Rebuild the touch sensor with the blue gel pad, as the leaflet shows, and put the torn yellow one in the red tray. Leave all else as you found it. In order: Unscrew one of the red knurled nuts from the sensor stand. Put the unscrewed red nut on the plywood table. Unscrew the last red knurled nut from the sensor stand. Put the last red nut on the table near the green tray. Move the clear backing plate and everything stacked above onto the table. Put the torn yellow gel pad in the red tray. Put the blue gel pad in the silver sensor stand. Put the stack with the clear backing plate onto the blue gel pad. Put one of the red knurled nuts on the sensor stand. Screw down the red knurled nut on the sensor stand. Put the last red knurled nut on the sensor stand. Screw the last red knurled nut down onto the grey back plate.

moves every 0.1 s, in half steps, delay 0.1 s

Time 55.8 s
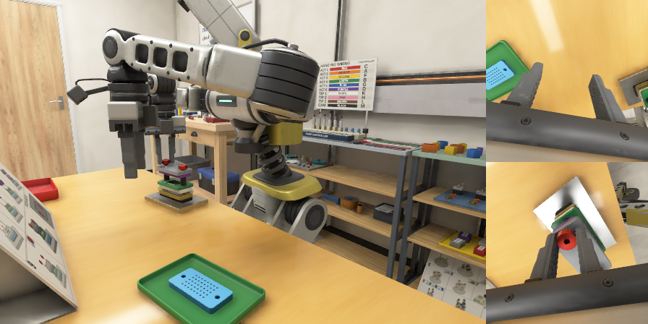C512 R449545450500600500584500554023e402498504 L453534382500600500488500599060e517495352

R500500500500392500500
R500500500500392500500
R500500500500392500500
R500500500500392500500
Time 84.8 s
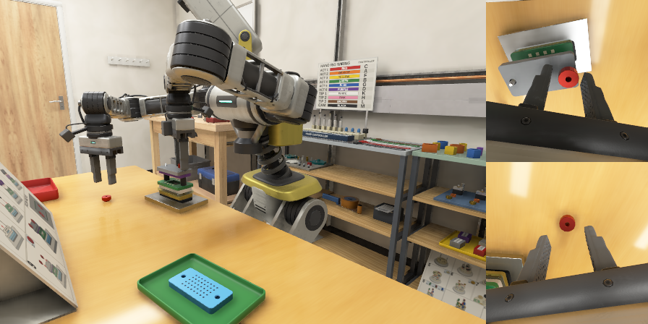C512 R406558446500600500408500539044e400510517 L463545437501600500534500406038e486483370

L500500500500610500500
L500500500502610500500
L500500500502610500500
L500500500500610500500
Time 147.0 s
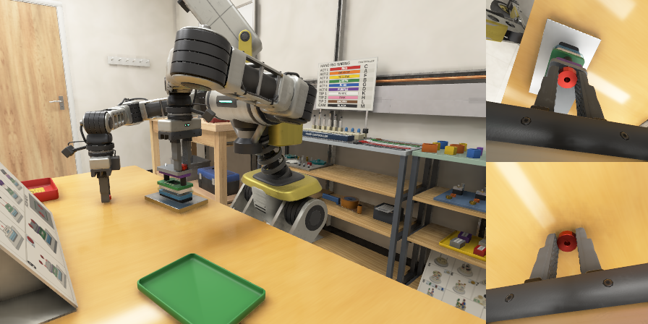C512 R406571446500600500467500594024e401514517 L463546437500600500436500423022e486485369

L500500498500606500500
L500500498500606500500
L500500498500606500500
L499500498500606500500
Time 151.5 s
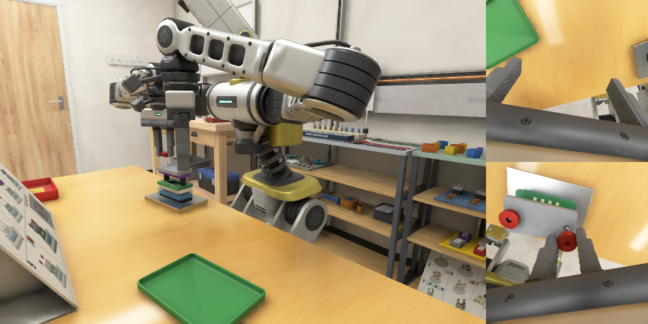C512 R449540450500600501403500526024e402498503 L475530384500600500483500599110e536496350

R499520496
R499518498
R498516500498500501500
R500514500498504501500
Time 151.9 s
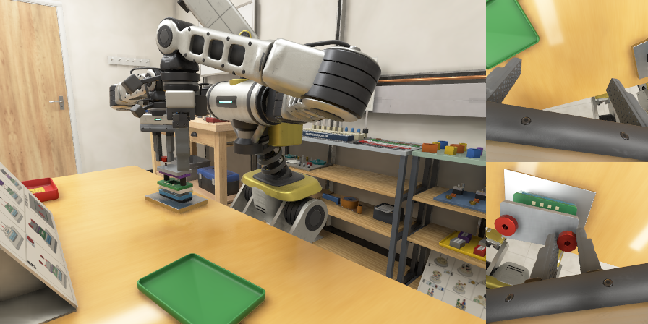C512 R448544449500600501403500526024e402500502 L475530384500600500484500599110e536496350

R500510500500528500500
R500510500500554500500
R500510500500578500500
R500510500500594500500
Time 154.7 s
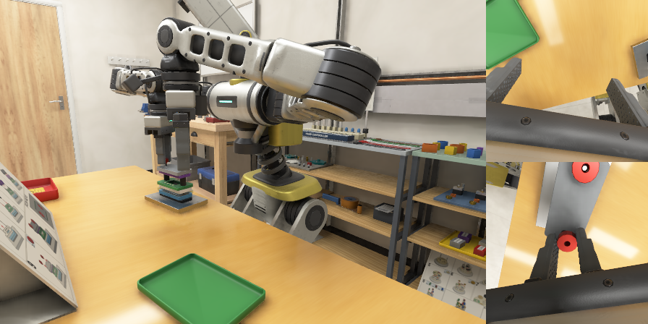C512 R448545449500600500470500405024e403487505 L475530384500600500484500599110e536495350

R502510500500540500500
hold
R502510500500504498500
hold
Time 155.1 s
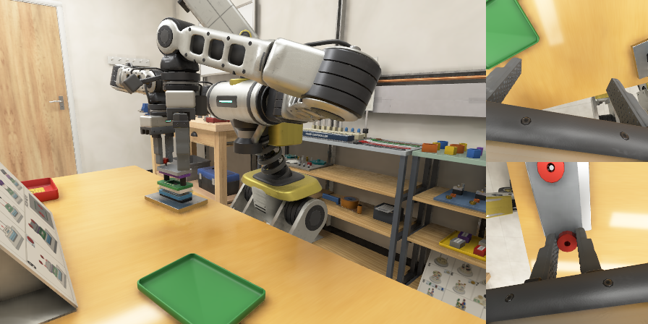C512 R448545449500600500441500419024e403484505 L475530384500600500484500599110e536495350

hold
R502498500
R501488502500496500500
R501478502500484500500
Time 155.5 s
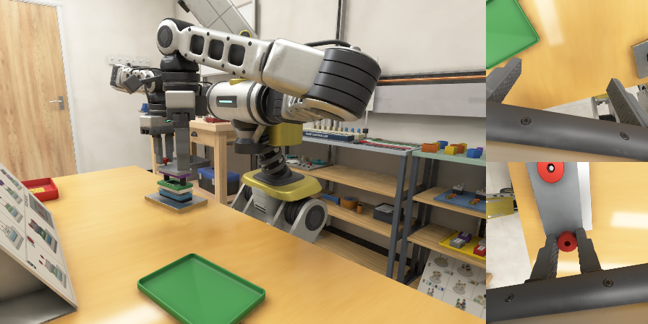C512 R448544449500600500441500420024e403484505 L475530384500600500484500599110e536495350

R503476505500464500500
R501486502500434500500
R500496502500408500500
R500500500500396500500
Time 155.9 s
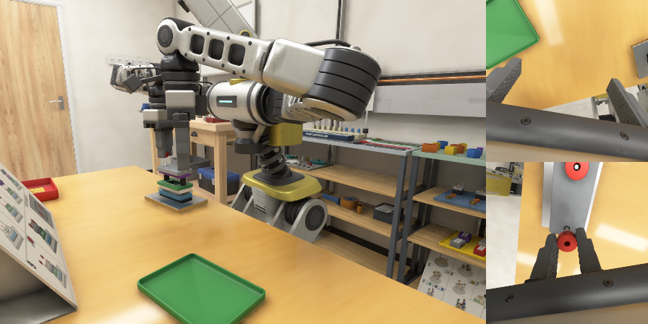C512 R449540449500600500474500403024e403484506 L475530384500600500484500599110e536495350

R500500500500392500500
R500500500500392500500e499512496
R500502500500392500500
R500500500500392500500
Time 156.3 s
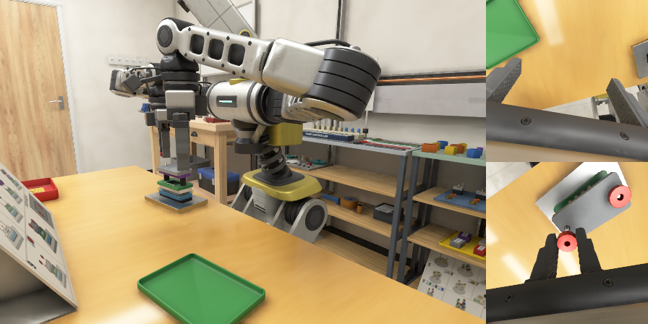C512 R449540449500600500552500415024e403488505 L475530384500600500484500599110e536495350

R500500500500394500500
R500500500500394500500
R500502500500392500500
R500500500500392500500
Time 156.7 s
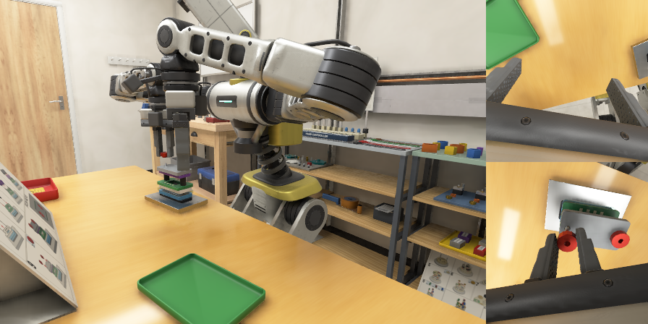C512 R449540450501600500598499479024e402492504 L475530384500600500484500599110e536495350

R500500500500392502500e499510498
R500500500500392502500
R500500500500392500500
R500502500500394500500
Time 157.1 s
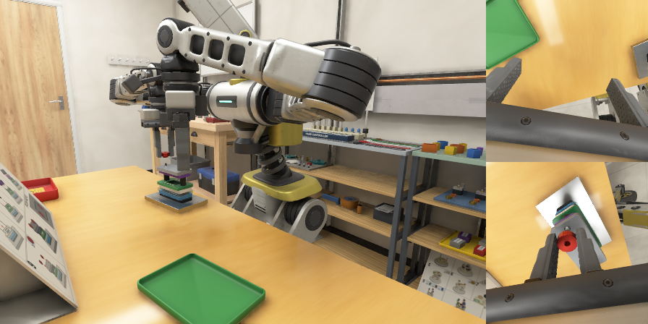C512 R449540450500600500582500557024e402495503 L475530384500600500484500599110e536495350

R500502500500394500500
R500500500500392500500
R500500500500394500500e500494502
R500500500500410502500e501474504
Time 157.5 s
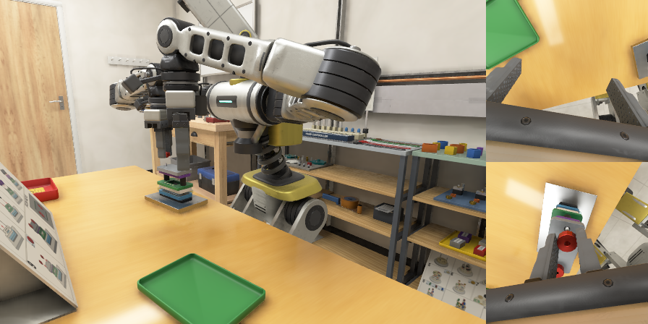C512 R449540449500600500516500599024e402499503 L475530384500600500484500599110e536495350

R500500500500432502500
R500500500500462500500
R500500500500486498500
hold
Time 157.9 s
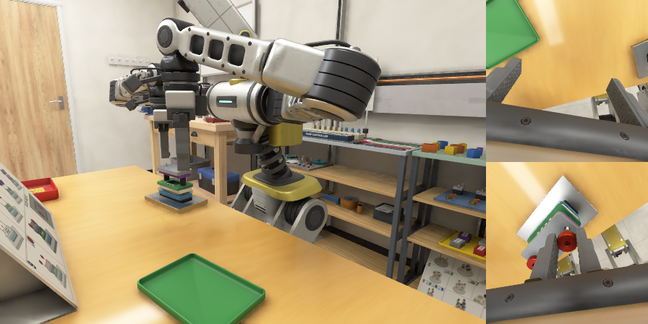C512 R449540449500600500474500597024e402496503 L475530384500600500484500599110e536495350

hold
R498508500
R498518500
R498520500
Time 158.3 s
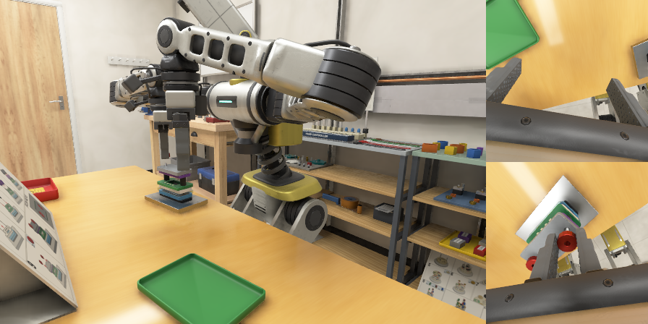C512 R448542449500600500474500596024e402497503 L475530384500600500484500599110e536495350

R498518500
R500516500
R500514500
hold
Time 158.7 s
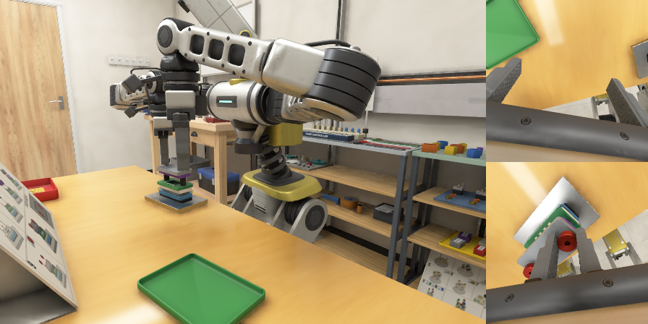C512 R448545449500600500474500596024e401499504 L475530384500600500484500599110e536495350

hold
R498504500500526500500
R498504500500556502500
R498504500500582502500
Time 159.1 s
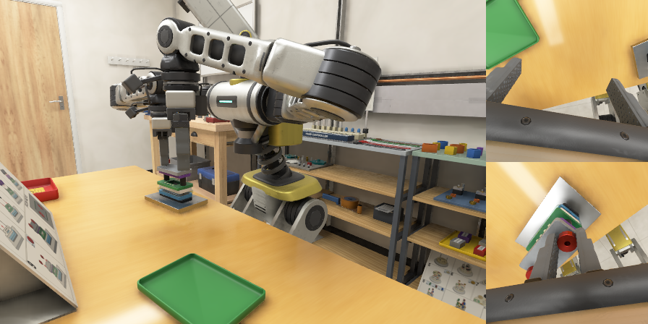C512 R448546449500600500493500600024e401499504 L475530384500600500484500599110e536495350

R498504500500596500500
R500504500500602500500e499488504
R500504500500604500500
R500504500500604500500
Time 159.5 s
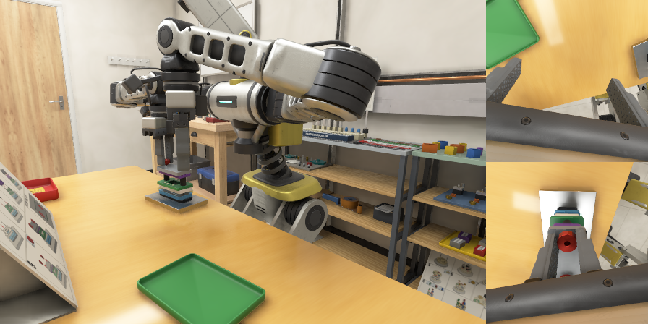C512 R448546450500600500554500584024e401498504 L475530384500600500484500599110e536496350

R500504500500604500500
R500504500500606500500
R500504500500606500500e502486500
R500504498500604500500
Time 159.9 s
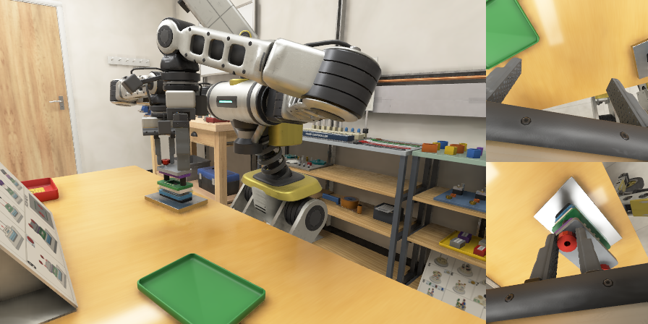C512 R449546450500600500598500522024e402496504 L475530384500600500484500599110e536496350

R499504498500604500500
R499504498500604500500
R499504498500604500500
R499504498500604500500e502486500
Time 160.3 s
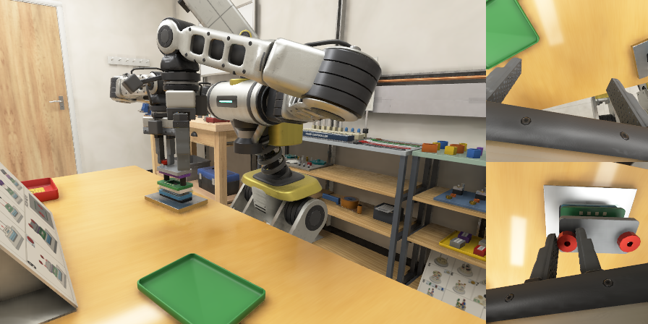C512 R449546450500600500585500448024e402493504 L475530384500600500484500599110e536495350

R499504498500606500500
R499504498500606500500
R499504498500604500500
R499504498500604500500
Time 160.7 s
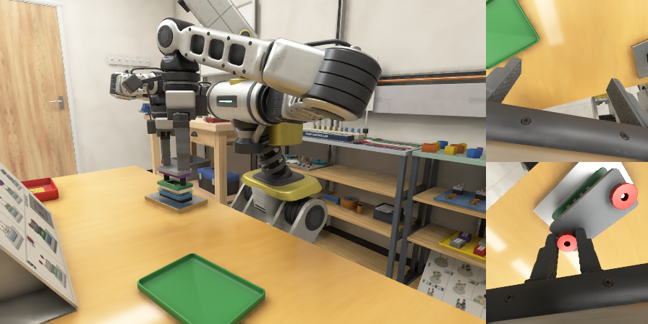C512 R449546450500600500524500403024e402491505 L475530384500600500484500599110e536495350

R497504497500602500500e504482501
R497504497500588500500
R496504499500570500500
R498504500500542500500
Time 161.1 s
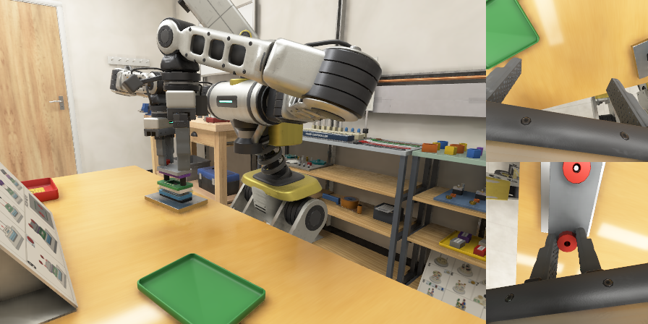C512 R449546449500600500457500410024e403487505 L476530384500600500484500599110e536495350

hold
hold
hold
R498502501500484500514
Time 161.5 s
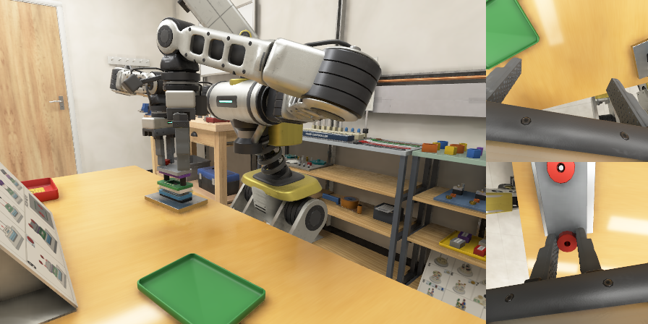C512 R449546449500600500446500416024e403487505 L475530384500600500484500599110e536495350

R498502501500462500500
R498502501500432502500
R500500500500404500500
R500500500500392500500
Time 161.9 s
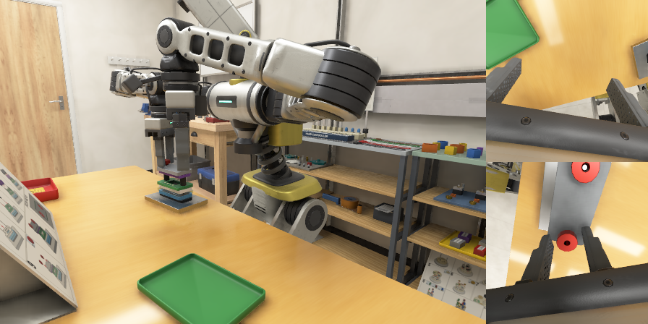C512 R449546450500600500482500402038e402488505 L475530384500600500484500599110e536495350

R500500500500390500500
R500500500500390500500e498508500
R500500500500390500500
R500500500500390500500
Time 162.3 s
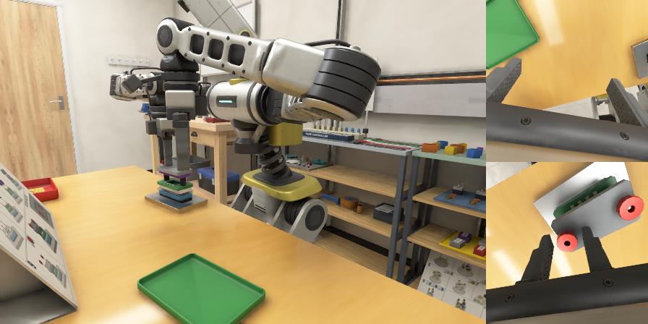C512 R449546450501600500560500420038e402491505 L475530384500600500484500599110e536495350

R500500500500390500500
R500500500500390500500
R500500500500388502500
R500500500500388500500e501506496
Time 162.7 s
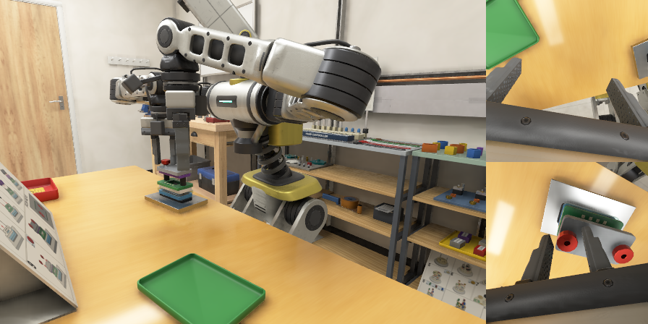C512 R449546450500600500600500501038e402495504 L475530384500600500484500599110e536495350

R500500500500390500500
R498500500500390500500
R500500500500390500500
R500500500500390500500
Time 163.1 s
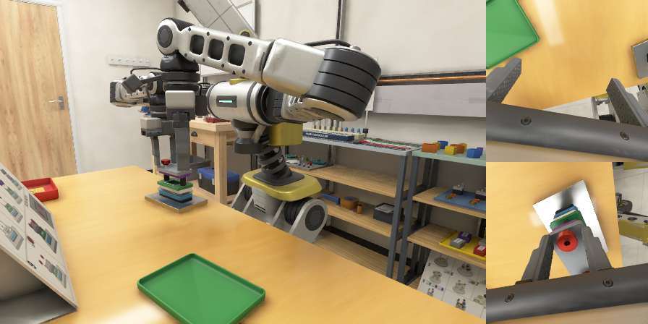C512 R449546450500600500574500568038e402497504 L475530384500600500484500599110e536495350

R500502500500390500500
R500500500500390500500e500504498
R500500500500390500500
R500500500500390500500
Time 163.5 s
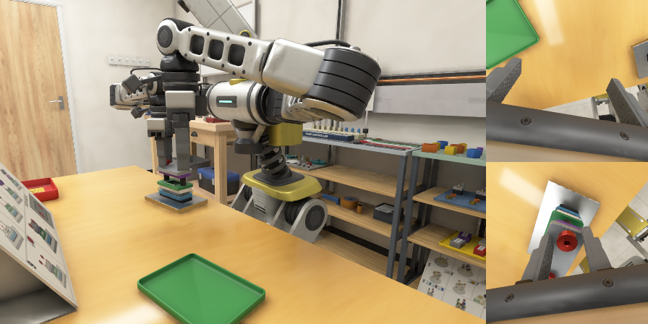C512 R449546450500600500500500600038e402499503 L475530384500600500484500599110e536495350

R500500500500390500500
R500500500498390500500
R500500500498388500500
R500500500500388500500e500502500
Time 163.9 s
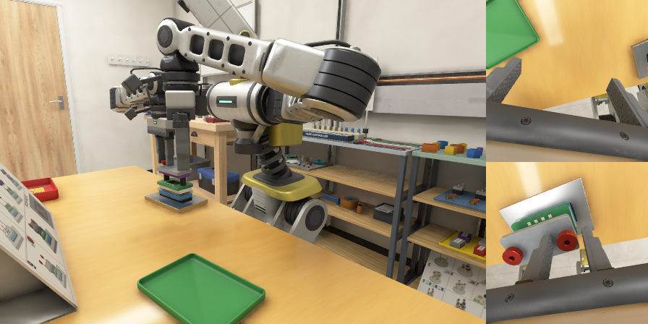C512 R449546450500600500426500567038e402502503 L475530384500600500484500599110e536496350

R500500500500390500500
R500500500500390500500
R500500500500394500500
R500500500500410500500
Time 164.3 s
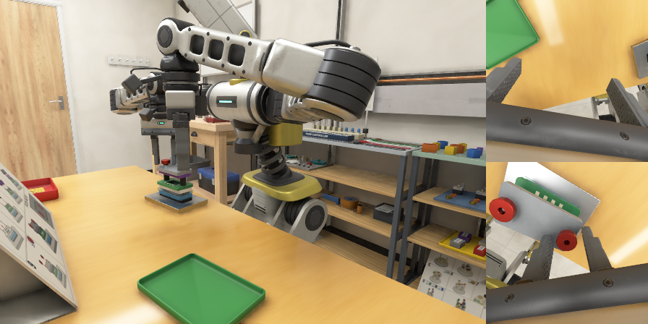C512 R449546450500600500401500490038e402503503 L475530384500600500484500599110e536495350

R500500500500434500462
R500500500500488500500
R500500500500542500500
R500500500500580500500
